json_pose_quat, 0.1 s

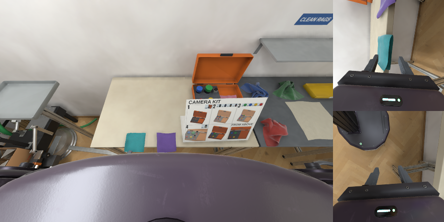R 102 -337 -9, 20 15 -97, 98 -2 20, 55. L 218 216 5, 90 -24 -35, -36 0 -93, 58. Base. Head 0 60. Camera 117 -1 728, 50 0 -87, 0 -100 0
{"right": {"position": [0.102, -0.337, -0.009], "rotation": [0.019, 0.702, 0.700, 0.127], "gripper": 0.055}, "left": {"position": [0.218, 0.216, 0.005], "rotation": [0.326, -0.532, 0.627, -0.466], "gripper": 0.058}, "base": [0.000, 0.000, 0.000], "head": [0.001, 1.051]}

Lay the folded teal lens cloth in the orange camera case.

{"right": {"rotation": [0.018, 0.702, 0.700, 0.126]}, "left": {"position": [0.219, 0.215, 0.002], "rotation": [0.328, -0.533, 0.625, -0.467]}, "head": [0.002, 1.050]}
